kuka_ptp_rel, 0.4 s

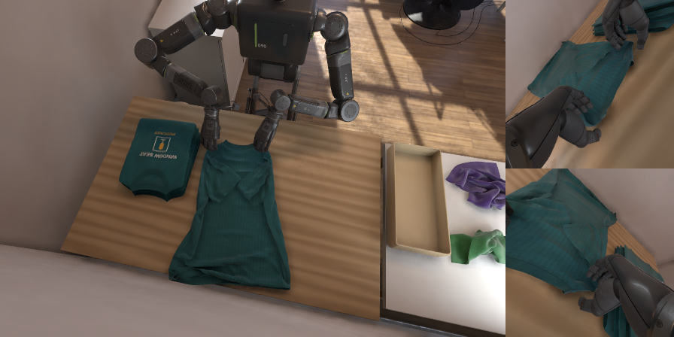R joints 70 54 -94 124 -151 70 -99, 421 -181 41, 0 0 -100, 100 4 0, 44, tips 15 17 124, 21 76 125, 4 76 125, -13 77 122, -28 79 110. L joints 38 26 -62 123 18 -88 49, 379 20 41, 0 0 -100, -93 38 0, 43, tips 15 -18 124, 21 -76 125, 3 -76 125, -13 -77 122, -27 -79 109. Torso joints 301. Base. Camera 955 110 1070, -39 -9 -92, -20 98 -1

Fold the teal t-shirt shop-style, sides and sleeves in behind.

R: PTP_REL {A1 -0.21, A2 -0.24, A3 -0.09, A4 -0.29, A5 -0.28, A6 -0.11, A7 0.13}
R: GRIP(43.6)
L: PTP_REL {A1 -0.05, A2 0.01, A3 -0.15, A4 -0.31, A5 -0.13, A6 0.37, A7 0.01}
